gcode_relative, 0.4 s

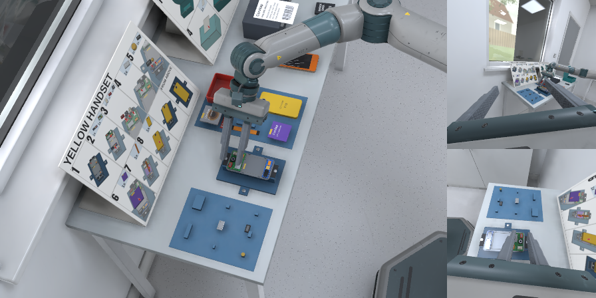R 727 -96 67, 8 58 -81, 99 -14 0, 31. L 472 463 287, 72 -69 -7, -65 -71 27, 128. Base. Camera 444 546 1407, 20 -43 -88, -96 -26 -10

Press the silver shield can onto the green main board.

T1 G91 G1 X-1.2 Y32.5 Z8.4 A-0.1 B-0.1 C-15.7 S30.8
